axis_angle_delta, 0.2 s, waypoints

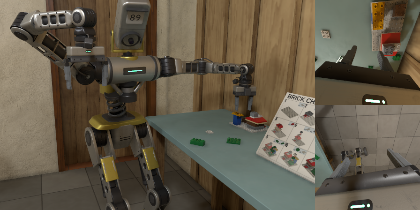R 369 -321 344, 0 0 -100, 0 -100 0, 110. L 271 573 126, -1 0 -100, 43 90 0, 62. Base. Camera 1286 -647 497, -81 53 -23, 55 84 1

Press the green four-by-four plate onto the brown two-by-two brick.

right position: 0.0 0.0 0.0
left position: 2.5 -4.1 -1.6; rotation: -0.07 -0.05 -1.00 6.0
base: 0.0 0.0 0.0
